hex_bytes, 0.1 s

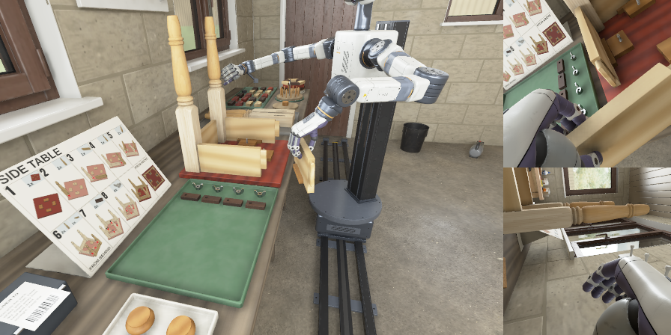R -159 284 1578, -79 47 -39, 11 -52 -85, 60, tips 15 9 124, 21 84 126, 4 84 126, -13 85 121, -27 87 109. L 156 375 791, 5 100 2, 100 -4 -8, 15, tips 15 -32 124, 21 -63 125, 4 -62 125, -12 -60 121, -28 -60 109. Base. Camera 1284, -2 47 88, 100 3 0

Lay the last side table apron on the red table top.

8008008008008008005F680080080080080080080080080080080080080080080090978F8227E3825866FEF800800800800800800800800800800800800800800800800800800
